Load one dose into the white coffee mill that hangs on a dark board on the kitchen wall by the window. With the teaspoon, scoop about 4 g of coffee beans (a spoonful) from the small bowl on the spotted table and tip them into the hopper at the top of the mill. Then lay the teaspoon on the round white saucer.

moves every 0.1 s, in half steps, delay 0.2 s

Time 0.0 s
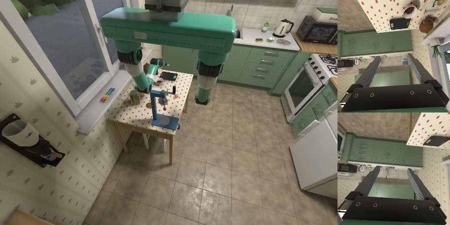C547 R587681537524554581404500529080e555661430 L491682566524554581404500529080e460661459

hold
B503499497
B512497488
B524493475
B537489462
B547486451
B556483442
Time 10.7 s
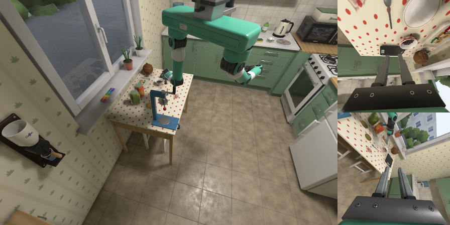C547 R626684543422534552503419558024e631654472 L496744597500574567400500500024e519681501

R500564500e500562500 L500562500e500562500
R500564500e500562500 L500564500e500562500
R500562500e500562500 L500562500e500562500
R500560500e500562500 L500560500e500562500
R500560500e500562500 L500560500e500562500
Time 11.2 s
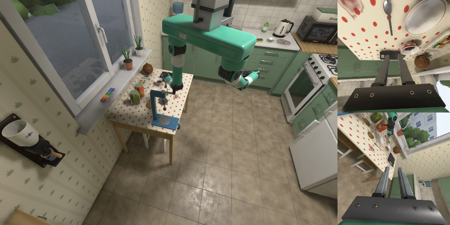C547 R626694543421534552503419558024e631666472 L496754597500574567400500500024e519692501

R500560500e500562500 L500560500e500562500
R500562500e500562500 L500562500e500562500
R500562500e500562500 L500562500e500562500
R500560500e499564498 L500560500e500562500
R500552500e498564499 L500552500e501562498
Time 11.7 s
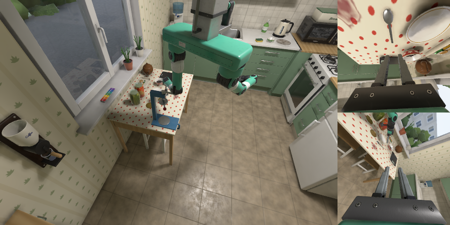C547 R626707543421534552503419558024e631677472 L496767597500574567400500500024e519704501

R500540500e498558499 L500540500e501554498
R500526500 L500526500
hold
hold
hold
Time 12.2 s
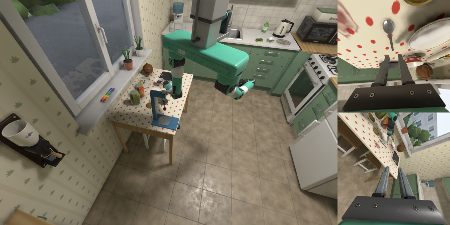C547 R626716543422534552503419558024e630688472 L496776597500574567400500500024e519714501

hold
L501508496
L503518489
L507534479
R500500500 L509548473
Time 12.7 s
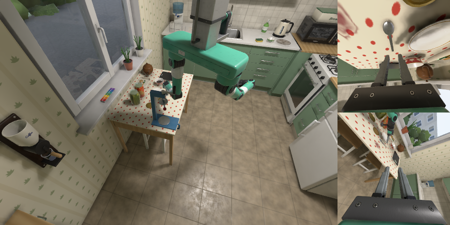C547 R626717543422534552503419558024e631689472 L496777597500574567400500500024e519715501

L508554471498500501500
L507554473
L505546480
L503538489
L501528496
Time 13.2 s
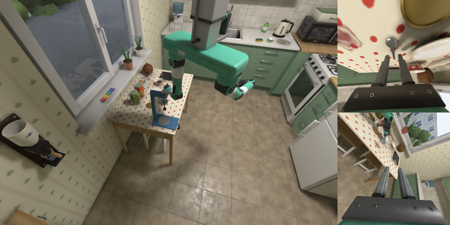C547 R626717543422534552503419558024e631689472 L498785592500574567400500501024e520715499

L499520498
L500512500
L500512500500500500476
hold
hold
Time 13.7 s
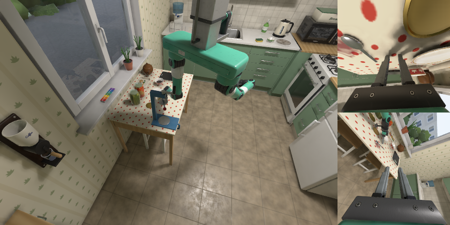C547 R626717543422534552503419558024e631689472 L498789591500574567400500500024e519715500

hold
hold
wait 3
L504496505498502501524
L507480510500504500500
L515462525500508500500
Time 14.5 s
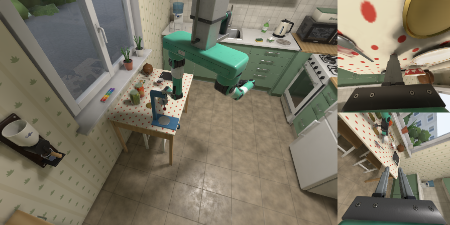C547 R626717543422534552503419558024e631689472 L498789591500574568400500500000e520715500

L526446540500512500500
L540446559500518500500
L551452577500524500500
L563464594499530498500
L570476605499534498500
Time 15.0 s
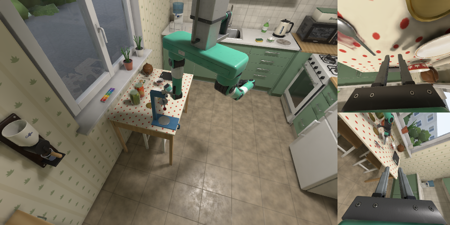C547 R626717543422534552503419558024e631689472 L500784594503574567400500505024e519715501

L569486603499534498500
L565492594500532500500
L552496572498526501500
L538496553500520500500
L524498533
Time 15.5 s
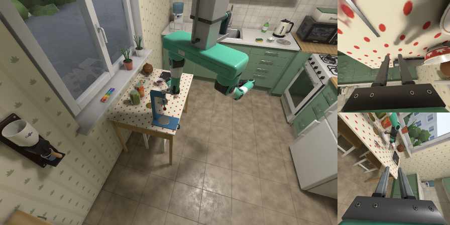C547 R626717543422534552503419558024e630689472 L513778614517574565403500525024e514715516

L511498516500506500500
hold
hold
L500500500
hold
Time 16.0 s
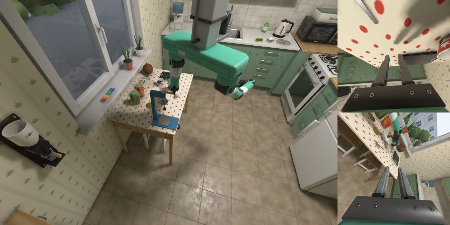C547 R626717543422534552503419558024e630689472 L518778620522574563406500534024e513713524

hold
hold
L500502500
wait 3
B500499501
B502493508
B506481520
L501502498 B512467535
B518454548
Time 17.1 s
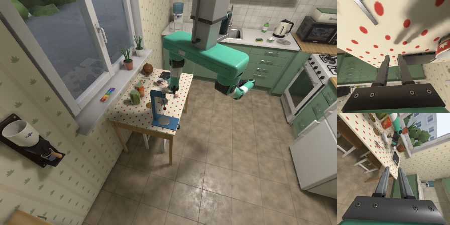C547 R626717543421534551503419558024e631689472 L517778620522575563405500532024e514713524

B522445557
B525440563
B525439564
B524442561
B521448554
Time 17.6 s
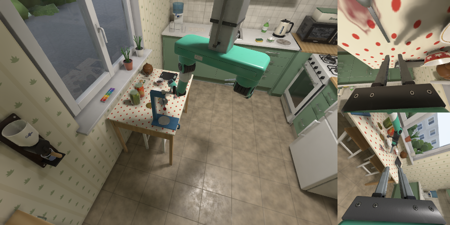C547 R637717545413534536492419558024e652689476 L515778601510575566401500515024e527713508

B516459544
B511472531
B505486515
hold
hold
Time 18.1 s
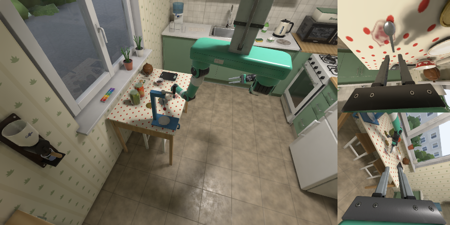C547 R645717549409534522483419556024e673689484 L517778585500574567400500499024e545713494

hold
hold
hold
hold
L501506496
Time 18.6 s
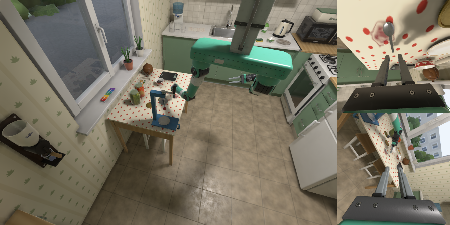C547 R645717549409534522483419556024e674689484 L517778585500575567400500499024e546713494

L503514489
L506528477
L510540468
L509546466
L508546471
L505540480
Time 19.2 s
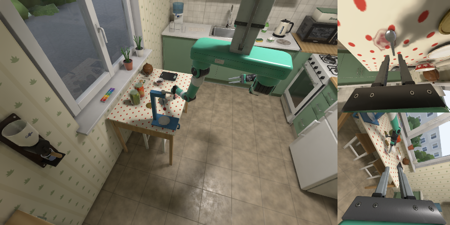C547 R645717549409534522483419556024e674689484 L518782582500575567400500500024e546713492

L502534487
L502524493
L499516498
L500510500
hold
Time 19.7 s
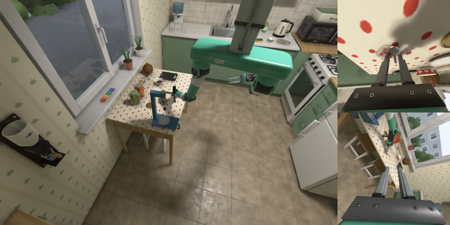C547 R645717549409534522483419556024e674689484 L519789579500574567400500500024e547713491

hold
L500506500500500500476
hold
hold
hold
hold
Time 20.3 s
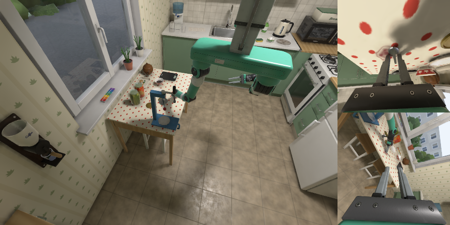C547 R645717549409534522483419556024e674689484 L519789579500574567400500499020e546713491

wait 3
L502492506
L504476513500500500500
L512452528502506501500
L526430538506510505500
L551418546510522512500
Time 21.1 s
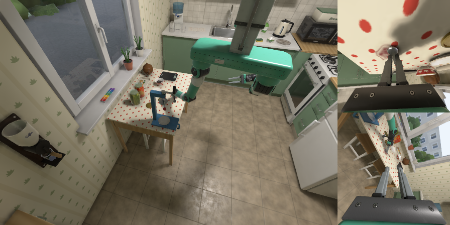C547 R645717549409534522483419556024e674689484 L519787580500574567400500499008e546714492

L578412548515532516500
L608414544521546523500
L629416538526554526500
R498500501 L645420527529560527500
R497498503 L651420517531560528500
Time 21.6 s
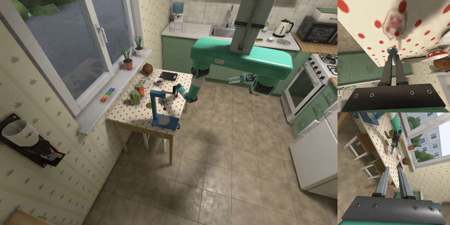C547 R645717549409534522483419556024e674689484 L530772588505569572402490516008e550714489

R493496506502500499500 L654418506533560528500
R488492510504500499500 L654418493535560527500
R482490511 L653416483537560527500
R479488512506500498500 L650414473537558527500
R477488515 L646412464538556524500
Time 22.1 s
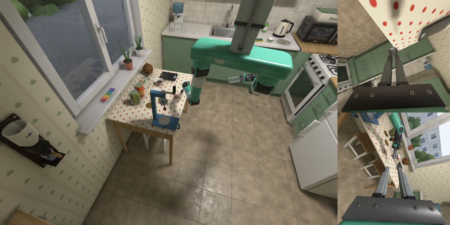C547 R645716550409534522483418555024e674689484 L555759590520558579416469544008e554715482

R478488517506500498500 L644410457538556524500
R478488517506500498500 L640410445540554522500
R478486517505500496500 L636408438542554521500
R476486517505502496500 L629408427543552519500
R478488517505502496500 L623406421542552517500
